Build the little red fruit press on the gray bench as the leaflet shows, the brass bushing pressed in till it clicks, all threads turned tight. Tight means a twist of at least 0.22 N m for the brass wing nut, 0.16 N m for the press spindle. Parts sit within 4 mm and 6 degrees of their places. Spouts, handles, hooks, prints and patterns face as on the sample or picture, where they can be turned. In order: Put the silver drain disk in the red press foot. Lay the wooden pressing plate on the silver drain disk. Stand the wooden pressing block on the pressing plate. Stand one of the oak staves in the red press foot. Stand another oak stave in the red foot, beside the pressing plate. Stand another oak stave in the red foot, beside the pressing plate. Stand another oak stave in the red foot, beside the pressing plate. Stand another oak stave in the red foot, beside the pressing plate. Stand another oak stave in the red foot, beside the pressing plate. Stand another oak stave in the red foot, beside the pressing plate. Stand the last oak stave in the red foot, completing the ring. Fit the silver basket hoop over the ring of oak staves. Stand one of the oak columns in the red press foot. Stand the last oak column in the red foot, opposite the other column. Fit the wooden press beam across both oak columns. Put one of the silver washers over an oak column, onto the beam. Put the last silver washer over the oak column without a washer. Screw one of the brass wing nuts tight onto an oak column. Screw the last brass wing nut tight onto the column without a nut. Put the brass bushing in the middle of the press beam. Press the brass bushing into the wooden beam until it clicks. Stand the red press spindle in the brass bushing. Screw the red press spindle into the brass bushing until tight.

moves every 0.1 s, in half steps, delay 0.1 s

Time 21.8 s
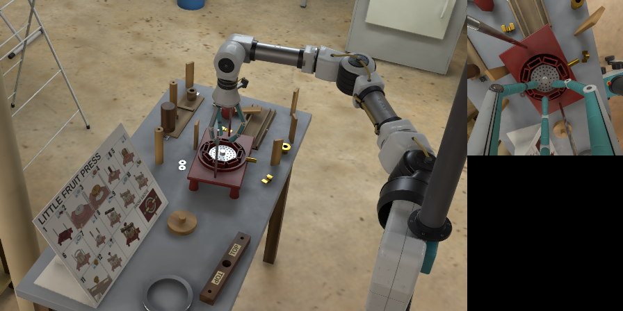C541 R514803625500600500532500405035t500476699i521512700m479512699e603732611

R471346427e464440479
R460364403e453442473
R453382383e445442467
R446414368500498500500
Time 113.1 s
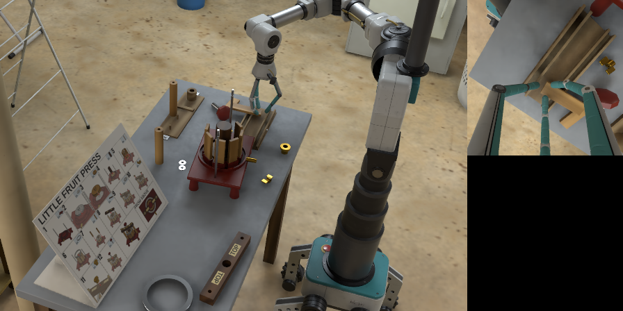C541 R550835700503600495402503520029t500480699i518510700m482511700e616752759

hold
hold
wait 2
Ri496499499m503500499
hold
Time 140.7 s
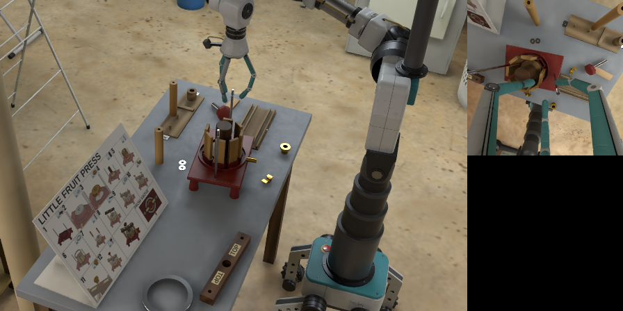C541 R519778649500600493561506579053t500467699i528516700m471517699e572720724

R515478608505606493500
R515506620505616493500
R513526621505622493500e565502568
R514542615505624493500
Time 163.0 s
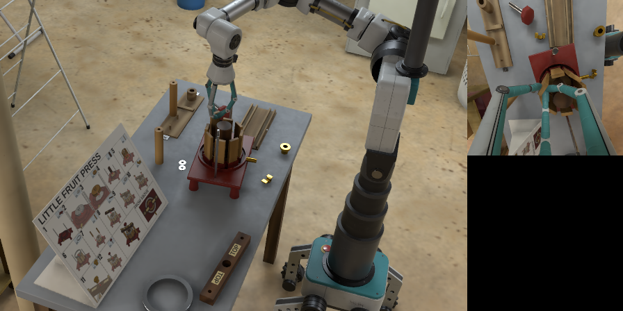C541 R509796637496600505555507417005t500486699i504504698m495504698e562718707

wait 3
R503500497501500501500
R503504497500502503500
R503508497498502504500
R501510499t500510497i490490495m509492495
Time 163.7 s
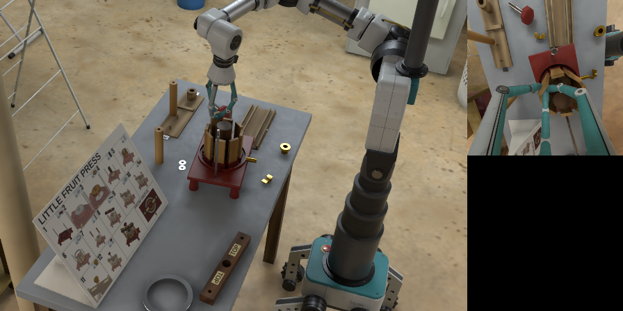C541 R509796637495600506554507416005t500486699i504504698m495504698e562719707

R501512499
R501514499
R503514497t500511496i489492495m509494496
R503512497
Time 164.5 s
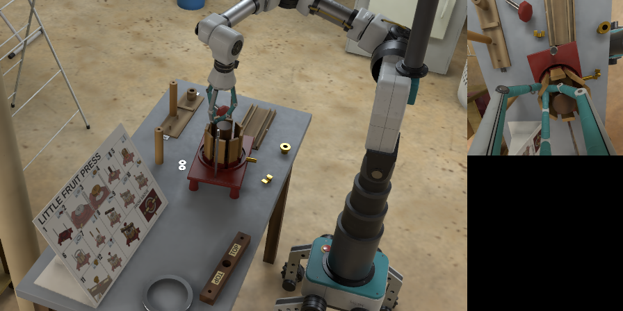C541 R509802638495600505554507416005t500486699i504504698m495504698e562721708

R501510499t500503499i497497499m503498499
R501508499t500499500i501500500m499500500
Rt500499500i501501500m499501500
Rt500499500i502501500m498501500
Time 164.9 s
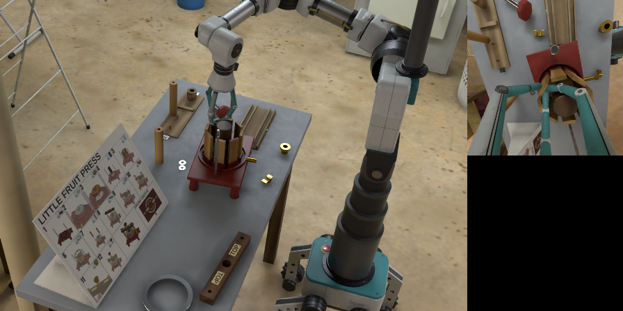C541 R509803638494600505554507416007t500484699i505505699m494505698e561722708

Rt500498500i502501500m498501500
Rt500498500i502501500m498501500
hold
Rt500501500i506502500m496502500
Rm495502501
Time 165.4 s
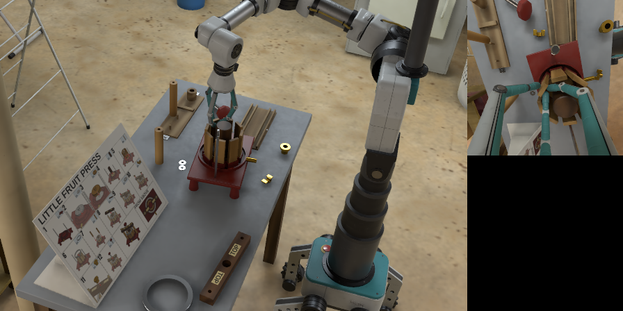C541 R509803638494600505554507416014t500482699i509507699m491507698e561722708

R502496496t500502500i505502500
R502488496
R502472496m499500500
R503448497m499500500
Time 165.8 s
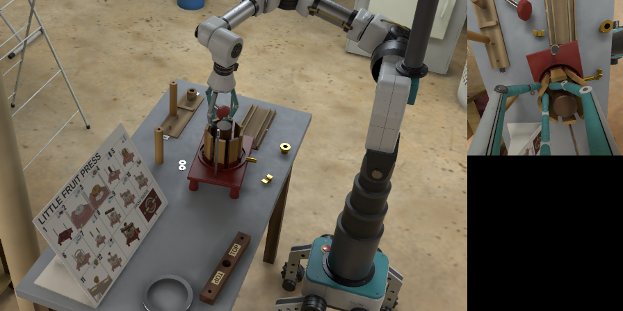C541 R509801638495600505554507416019t500484699i513509699m487508699e562721708

R503418497
R503396497
R503386497
R502394496
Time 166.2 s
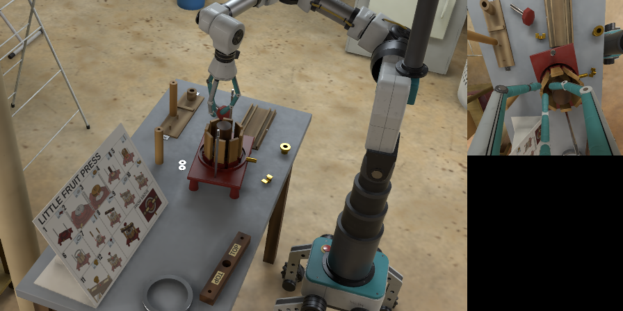C541 R509787638494600505554507416019t500484699i514509699m486508699e563714708

R500416497
R502442496
hold
hold
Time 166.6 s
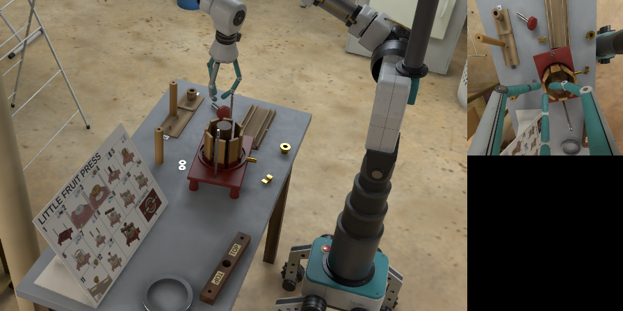C541 R509776637494600505554507416019t500484699i514509699m486508699e565709706

hold
hold
hold
B501504502
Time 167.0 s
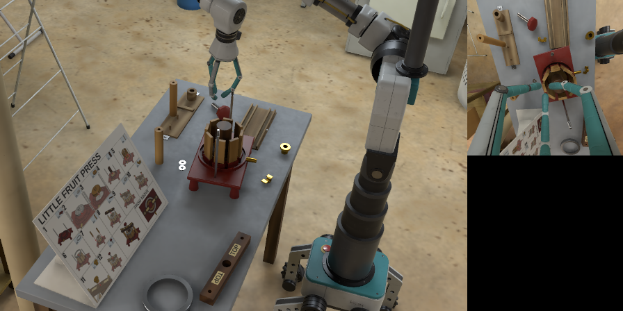C541 R509776637494600505554507416019t500484699i514509699m486508699e565709706

B502513505
R500498494 B502524510
B503536514
B505546518
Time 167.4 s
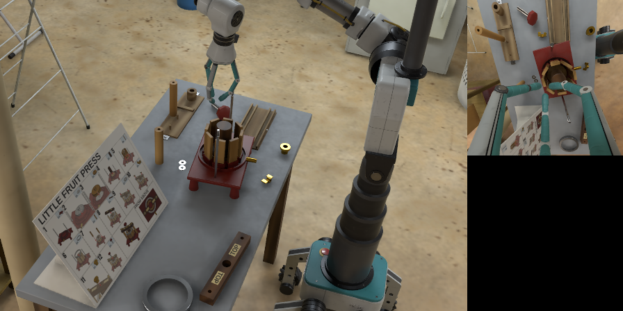C541 R506776627494600504556507418019t500484699i514509699m486508699e558709694

B506553521
B506559525
B506563527
B506566528
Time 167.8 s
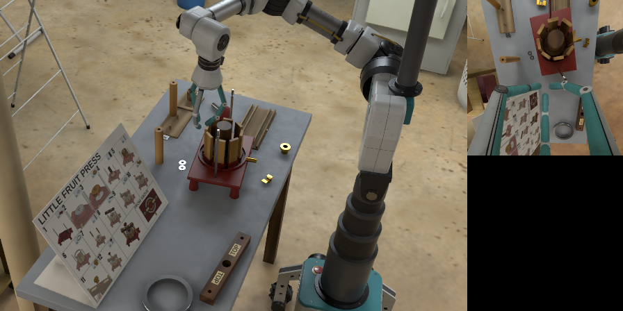C541 R496776592494600504562507422019t500484699i514509699m486508699e544709664

B506567528
B506566528
B506564527
B506560525
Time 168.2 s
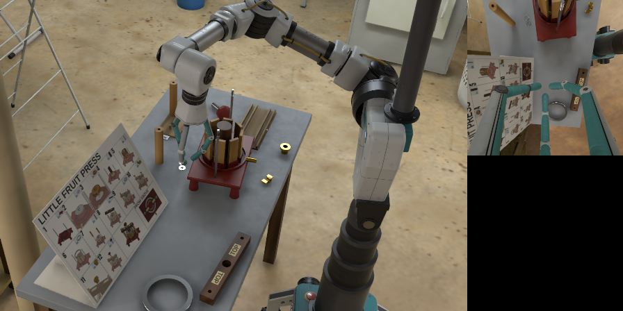C541 R488776553494600504568507427019t500484699i514509699m486508699e530709631

B506554522
B505546519
B504537515
B503526511
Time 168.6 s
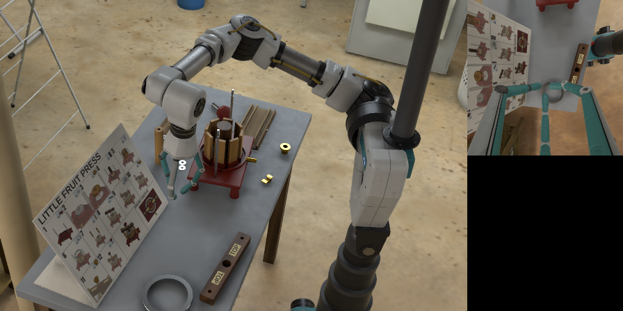C541 R484776525494600504572507431019t500484699i514509699m486508699e522709607

B502516507
hold
hold
hold
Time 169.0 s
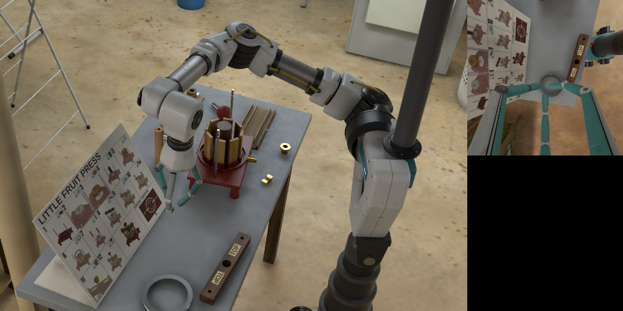C541 R484776520493600504573507432019t500484699i514509699m486508699e521709602

hold
hold
hold
hold
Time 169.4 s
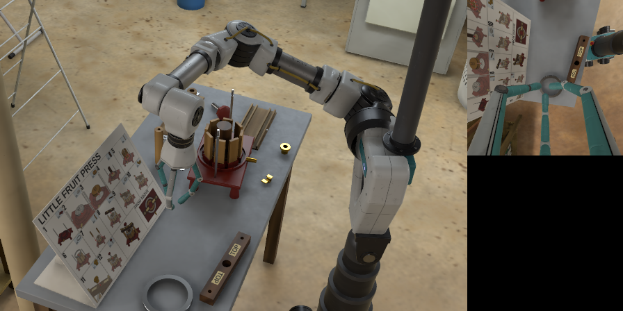C541 R484776521493600503573507432019t500484699i514509699m486508699e521709601

hold
hold
hold
R500510492t500495500i505502500m496502500
R501526483500498500500t500489500i509505500m491505500
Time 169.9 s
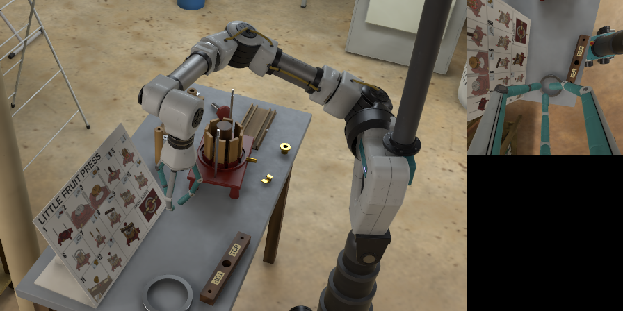C541 R484776521493600503573507432019t500484699i514509699m486508699e521709601

R500552470500494497500t500485500i513507500m487507500
R497576462500492497500t500484500i515508500m485509500
R495602450499488496500t500484500i515509500m485509500
R494620440499486496500t500483500i515509500m484509500
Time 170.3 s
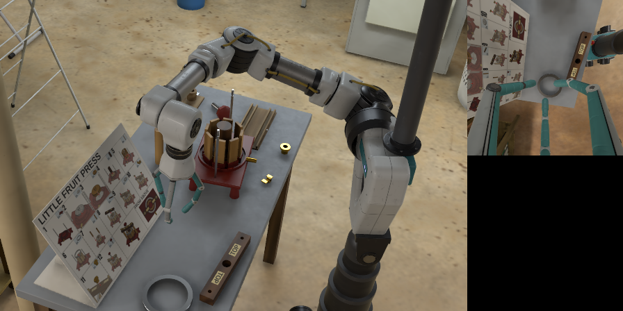C541 R483785516495600503575506434056t500465699i529517699m471517699e518715596

R494632435496484496500t500483500i515509500m484509500
R494638435497482497500t500483500i516509500m484509500
R495638439496482496500t500483500i516509500m485509500
R495636445497482497500t500483500i515509500m485508500
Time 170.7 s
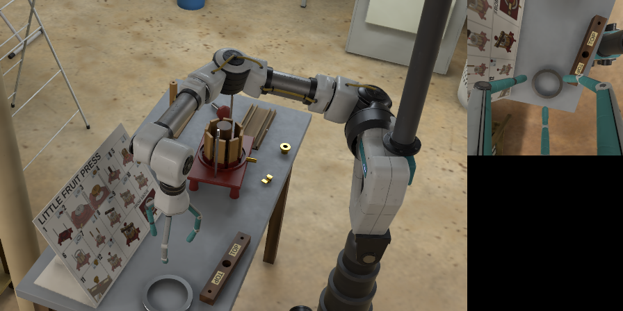C541 R482807506498600502581503442101t500443699i549529699m451529699e514729587

R495622453497486497500t500483500i515508500m485508500
R499604463499490499500t500485500i514508500m486508500
R500578476499494499500t500490500
R500554489
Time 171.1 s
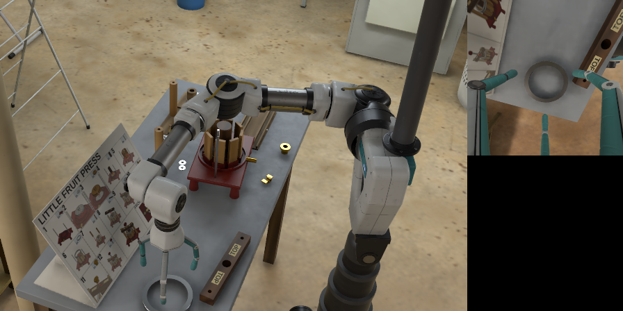C541 R481827499500600500586500448144t500421700i568539699m432539700e513740580

R502530496
hold
hold
R501500499
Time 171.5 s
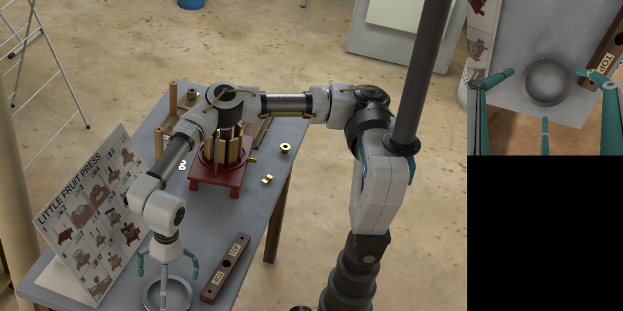C541 R481832498500600500586500449149t500419700i570541699m430540700e513743579

hold
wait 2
R506516497
R507532496t500503500i497498500m502499500
R507546496t500505500i496497500m504498500
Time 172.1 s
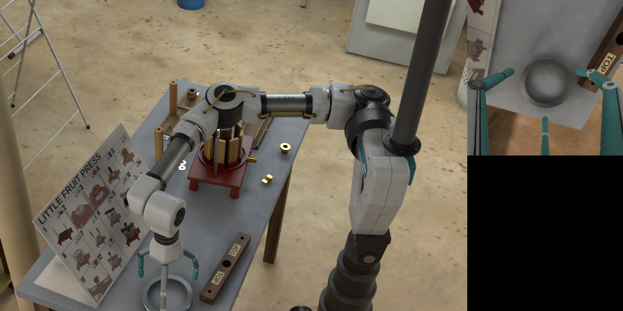C541 R481835498500600500586500449148t500419700i570540699m430540700e513744579

R504544496i496497500m504498500
R503530497t500505500i495497500m504498500
R503516497t500505500i495497500m504498500
Rt500505500i495497500m504497500
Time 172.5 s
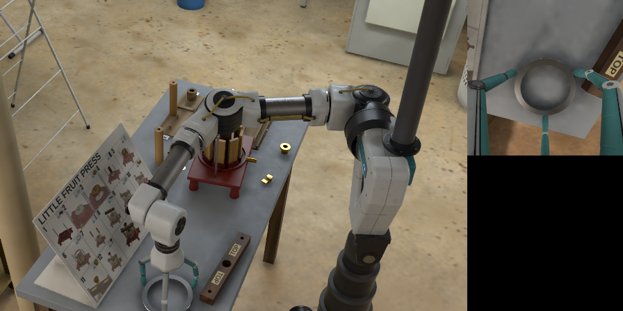C541 R482841497500600500586500449135t500426700i564536699m435538700e513747578

Rt500505500i495497500m504497500
Rt500501500i499500500m504497500
Rt500499500m504498500
Rt500503500i496498501m503499500
Rt500509501i488493501m508496501
Rt500514501i482490501m516491501
Rt500515501i480489501m518489501
hold
Rm518490501
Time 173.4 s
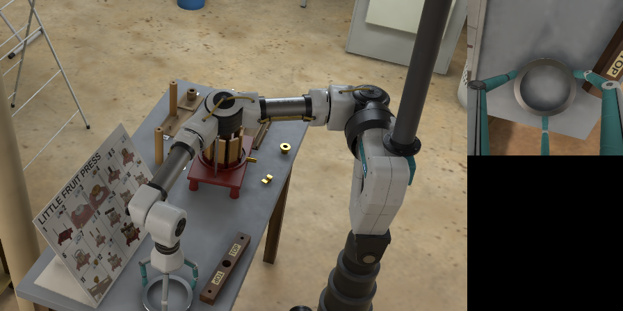C541 R482841497500600500586500449128t500430699i561536699m440535699e513748578

R503492500
R503478500i481488501
R504458510
R509434524
R515412549
